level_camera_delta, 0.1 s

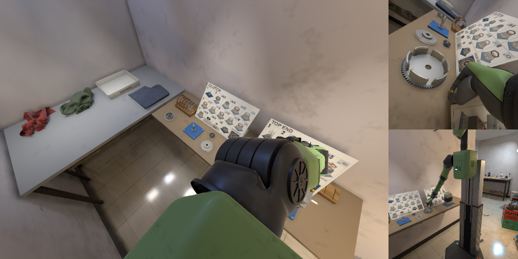R 341 829 398, 2 100 1, -48 0 88, 0, tips 15 37 124, 16 59 125, 7 44 66, -10 41 58. Base. Head -49 54. Camera 854, 0 81 58, 100 0 0

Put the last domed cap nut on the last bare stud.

R500471499500500500501t501513496i502487495m500500498r500500500 B500500500 E500500
